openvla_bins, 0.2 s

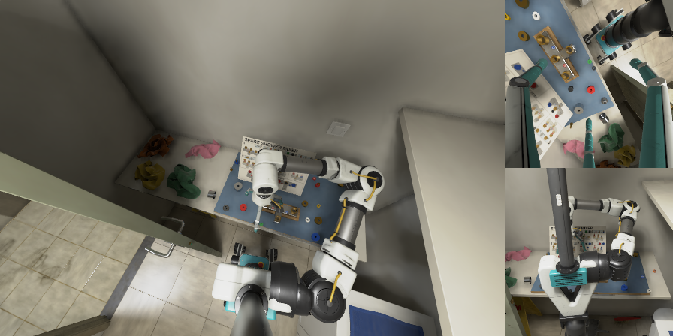R 41 185 764, 0 51 86, -97 22 -13, 175, tips 0 -96 200, 83 48 200, -83 48 200. Base. Camera 1876, 0 -51 -86

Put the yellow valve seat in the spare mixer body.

128 137 143 128 128 128 255 128 128 128 128 128 128 128 128 128 128 128 128
